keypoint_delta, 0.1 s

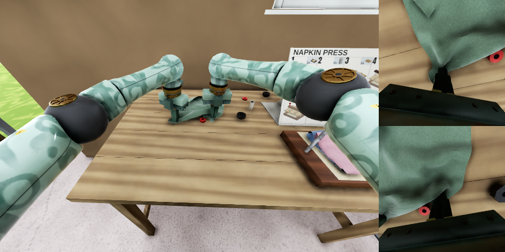R 110 345 470, 0 100 4, 100 0 4, 2. L -61 345 439, 1 100 0, 87 -1 -49, 0. Base. Head -3 41. Camera 358, 0 66 75, 100 0 0

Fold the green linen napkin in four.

R500504501505500500496500499 L500504501504500497496500501 B500500500
